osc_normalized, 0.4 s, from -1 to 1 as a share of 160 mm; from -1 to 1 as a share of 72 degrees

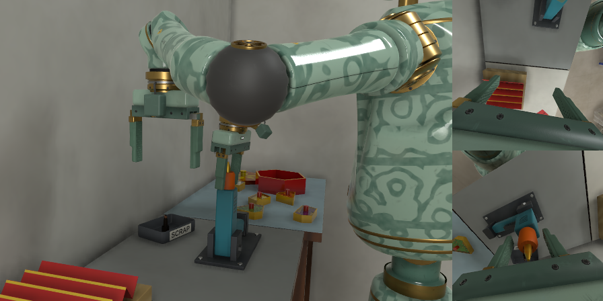R 407 135 947, 9 0 -100, 0 100 0, 60. L 422 357 1028, 0 -1 -100, -100 -8 0, 110. Base. Camera 16 918 1140, 45 -88 -14, -89 -46 3

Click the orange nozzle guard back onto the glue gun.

[0.002, -0.006, 0.178, 0.000, 0.000, 0.000, -0.10, 0.000, 0.000, 0.000, 0.000, 0.000, 0.000, -1.00, 0.000, 0.000, 0.000]
